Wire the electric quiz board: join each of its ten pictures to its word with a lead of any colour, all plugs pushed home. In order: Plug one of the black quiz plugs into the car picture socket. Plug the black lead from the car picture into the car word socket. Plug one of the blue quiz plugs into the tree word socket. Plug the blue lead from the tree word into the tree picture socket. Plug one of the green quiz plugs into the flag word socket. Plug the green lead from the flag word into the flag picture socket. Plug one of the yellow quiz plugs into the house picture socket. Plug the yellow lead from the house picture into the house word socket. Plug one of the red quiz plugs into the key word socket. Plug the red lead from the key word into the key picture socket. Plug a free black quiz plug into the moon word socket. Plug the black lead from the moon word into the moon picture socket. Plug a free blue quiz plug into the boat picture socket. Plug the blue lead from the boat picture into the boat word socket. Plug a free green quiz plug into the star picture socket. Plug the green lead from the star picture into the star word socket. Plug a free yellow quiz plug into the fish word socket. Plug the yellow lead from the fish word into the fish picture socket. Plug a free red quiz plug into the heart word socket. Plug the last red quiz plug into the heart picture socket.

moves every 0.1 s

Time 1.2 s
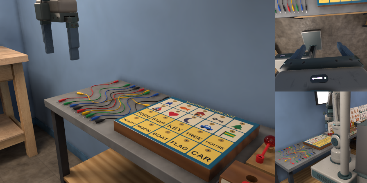C519 R454528400500600500573500432110e378426393

hold
B505500495
B516500484
B532499468
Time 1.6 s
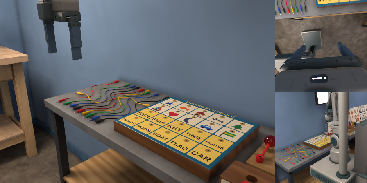C519 R457528400500600500571500430110e380426395

R502501501 B545498454
B554497446
B557497444
B555497447
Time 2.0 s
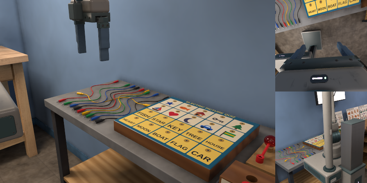C519 R477528399500600500559500419110e397426405

B547498455
B534499468
B518500484
R498499500
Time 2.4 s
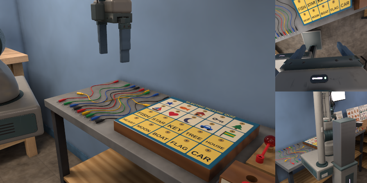C519 R487528397500600500552500415110e411426411

hold
hold
hold
hold
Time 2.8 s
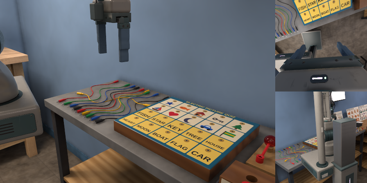C519 R487528398500600500553500415110e411426411

hold
hold
hold
R500499500e497504499
Re495507498
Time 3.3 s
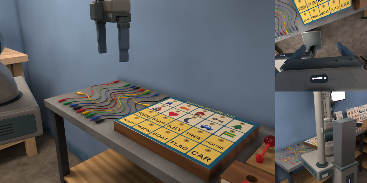C519 R487528397500600500553500415110e410426411

Re494510498
Re493512498
Re492514497
Re492516497
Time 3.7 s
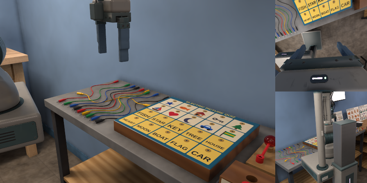C519 R487528398500600500552500415110e408431409

R500499499e491518497
Re491520497
Re491521497
Re492521497
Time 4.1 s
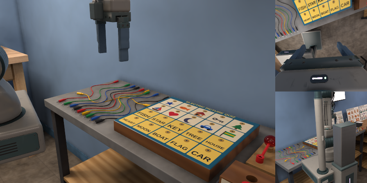C519 R487528397500600500552500415110e404439408

Re493521497
Re493521497
Re494521498
Re495521498
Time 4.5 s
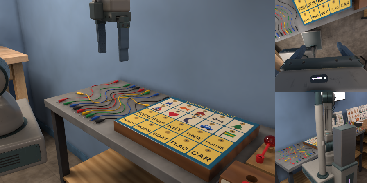C519 R487528397500600500553500415110e401448407

Re495521499
R499500500e496520499
Re497517499
R500501500e498514499
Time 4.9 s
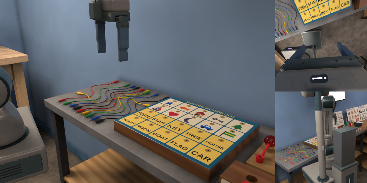C519 R487528397500600500553500415110e399456406

Re499512499
Re499510500
hold
hold
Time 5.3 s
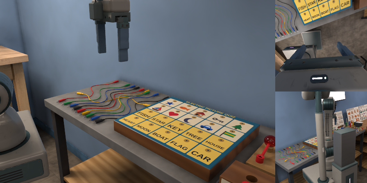C519 R487528397500600500553500415110e399461406

hold
hold
hold
R499506505498500502460
R497512511497499505460
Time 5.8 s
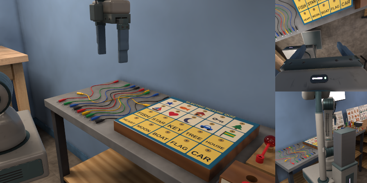C519 R486529399498600498553500415096e399460406

R495522520495497509460
R492530527493497512460
R491536533491496514460
R491537536490496515483
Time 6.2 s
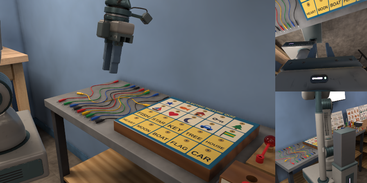C519 R483542411481597487557500418024e407461411

R491538536490496515500
R491539536490496515500
R491538536490496515500
R492538537490496514500
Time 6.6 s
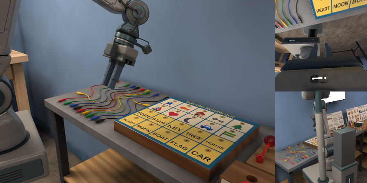C519 R478559426462588470562500421024e422465423

R491538537489496514500
R491539536489496514500
R492538534489496514500
R492537532489496514500
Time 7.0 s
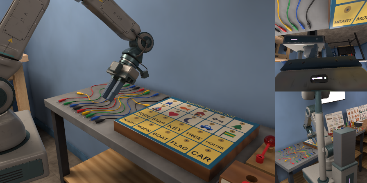C519 R474575441448572453567499425024e438476441

R493534529490496512500
R495530524491497510500
R496522516494498507500
R498515509497499504500e507518515
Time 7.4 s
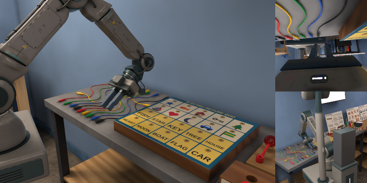C519 R472586450442558443570500428024e449489454

R499507504499499502500
hold
hold
hold
R496503498500501500500
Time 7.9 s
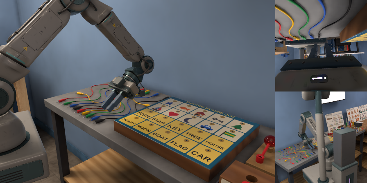C519 R472587450442557442570500429024e449492456

R493508496500502500500
R490513494500503500500
R488517493500504500500
R490517494500503500500
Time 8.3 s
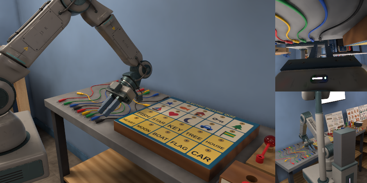C519 R468592448439557445567500426024e450492456

R494515496500503500500
R498511499
R500507500
hold
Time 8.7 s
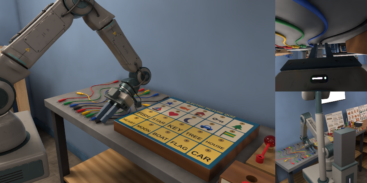C519 R466597447438557446565500424024e452495457

hold
R500501500501500500476
hold
hold
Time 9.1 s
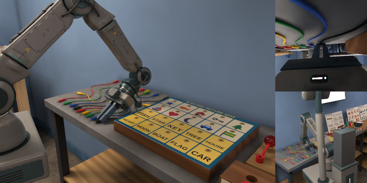C519 R467597447438557446565500424009e452495457

hold
hold
R499497501
R499491501501499499500
R499481500503498496500
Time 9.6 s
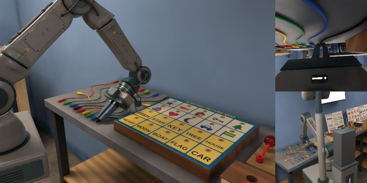C519 R466596447438558447566500425009e451493456

R500473500505496494500
R502468504507494492500
R505465508509493490500
R511464513511493488500
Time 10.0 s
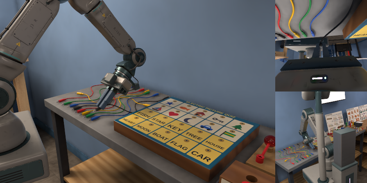C519 R467583449450570449571500430009e440481449

R515464517512493488500
R518464520512492489500
R518464521512492489500
R518464520513492490500
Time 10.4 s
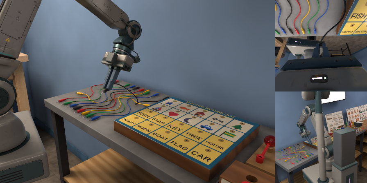C519 R474568457468585459579500438009e429472440

R518464520513492490500
R518464520513492490500
R518465520514492491500
R518465519514492491500
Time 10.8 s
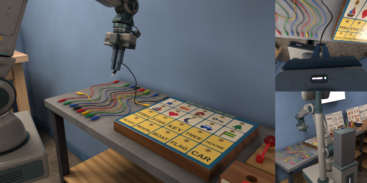C519 R482552466484595474586500448009e422468433

R519465519514492491500
R518465519515492492500
R518465519515492493500
R519466518515492493500
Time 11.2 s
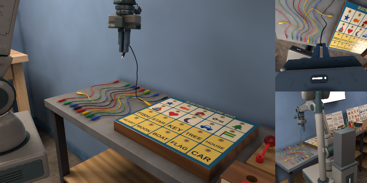C519 R489537474497600494591500459009e418465428

R519466518515493493500
R519466518516492493500
R519466518516492494500
R519466518516492495500
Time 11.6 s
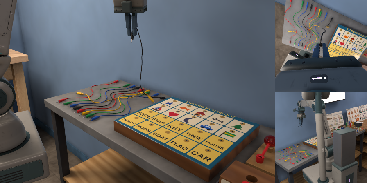C519 R497523482505598517595500470009e418465426

R519467518516492495500
R519467517517492495500
R519467517517493496500
R519469516516493497500
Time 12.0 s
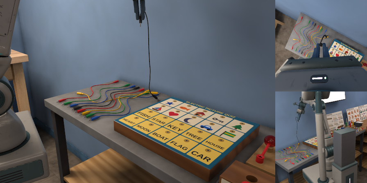C519 R505509490508591540598500481009e422466426

R518472515514493497500
R513479511511495498500
R509486507508497498500
R504494503504498499500
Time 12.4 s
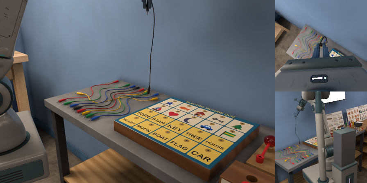C519 R511499495507583555599500488009e428468426

R501498501
hold
hold
hold
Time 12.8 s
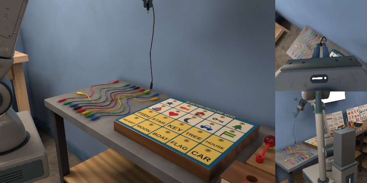C519 R511499495506583556599500489009e428468426

hold
hold
hold
hold
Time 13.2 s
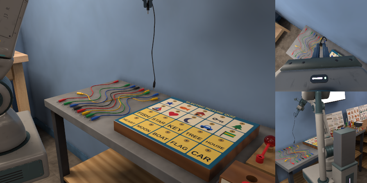C519 R511499495506583556599500489009e428468426

hold
R499500499
R498500498
R495501497
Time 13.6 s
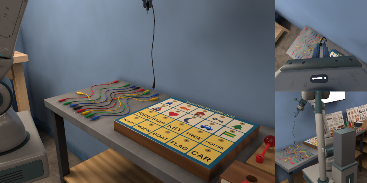C519 R511499495506583556599500489009e428468426

R493502495
R492502495
R492502494
R492502494
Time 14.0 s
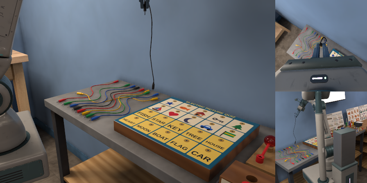C519 R508500493506583556599500489009e424466424

R492502494500501500500
R492501494500502500500
R491502494500504500500
R491502494500506500500
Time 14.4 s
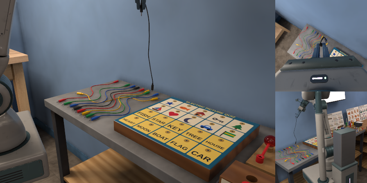C519 R504501490508583556599500486009e419464421

R492503494500507500500
R495505492500508500500
R500509490500509500500
R508515486500509500500
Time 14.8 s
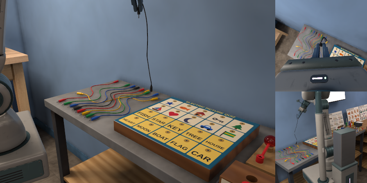C519 R502503486515582555597500474009e413463418

R517520482500508500500
R527523477500508500500
R533525474500509500500
R535527472500509500500
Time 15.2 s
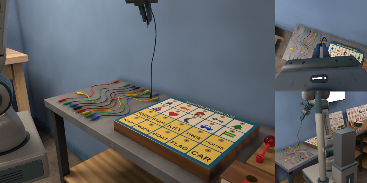C519 R513512478521582552593500463009e416463418

R535529471500509500500
R532531470500508500500
R529534469500508500500
R527535470500509500500
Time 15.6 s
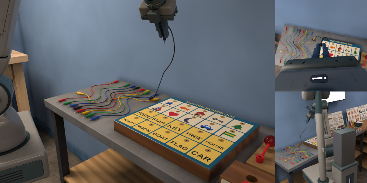C519 R527526465527583550588500452009e424466419

R526536470500509500500
R526537470500509499500
R526537469500509499500
R525535470500509500500
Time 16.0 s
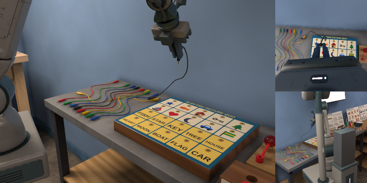C519 R538541453534582546580500441009e433469419

R525534470500508500500e525512502
R525532471500508500500e525512501
R524530473500509500500
R524528472500509500500
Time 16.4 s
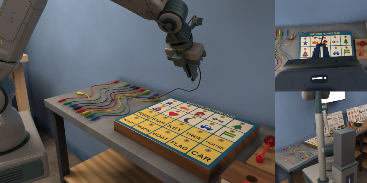C519 R549555441538583541573501431009e444474419

R524527472500509499500
R523527473499509499500
R522527474499509500500
R518526478500508500500
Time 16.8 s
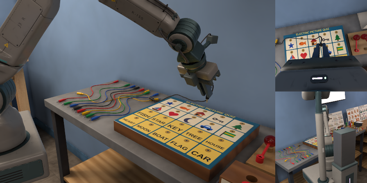C519 R559567429544583535563500422009e454480417

R513524485500506500500
R507522492500504499500
R503519497500503499500
R500515499
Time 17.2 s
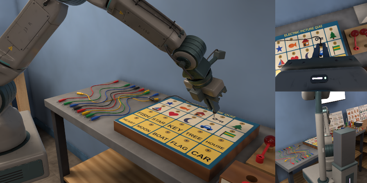C519 R563577425546582532558500418009e459484416

R499509501
R500504500
hold
R500500500
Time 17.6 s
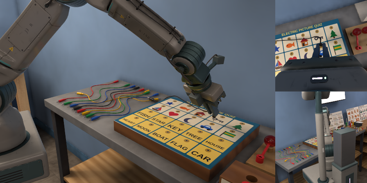C519 R562579425547582532557500418009e460485415

hold
hold
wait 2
R499502500
R498505501
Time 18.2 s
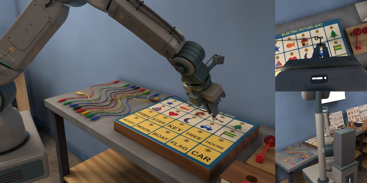C519 R562579425547582532557500418009e460485415

R498507501
R499508501
R499507501
R500505501
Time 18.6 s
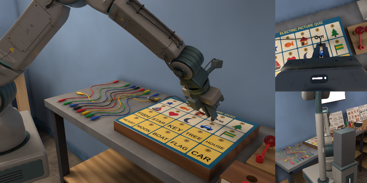C519 R562583426547582532557500418009e460486415

R500503500
R500502499500500501500
hold
hold
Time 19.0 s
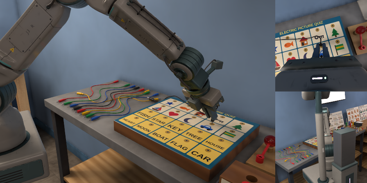C519 R562583426546582533557500418009e461486415

hold
hold
R499504500
R500508500
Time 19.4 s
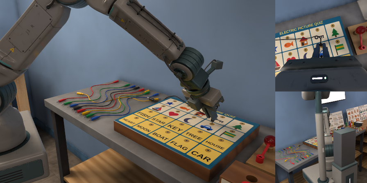C519 R562583426547582533557500418009e461486415

R500511500
R500512500
R500510500
hold
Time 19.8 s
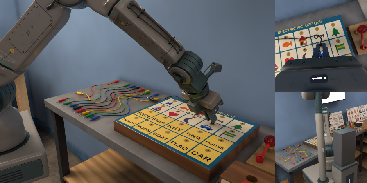C519 R562586426547582533557500418009e462487414

R500503500
R500500500
hold
hold
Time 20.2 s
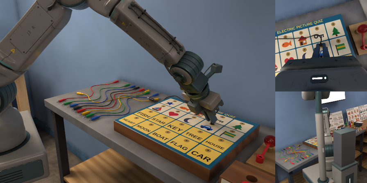C519 R562586426546582532557500418009e462487414

R500500500500500500510
R500500500500500500507
hold
hold
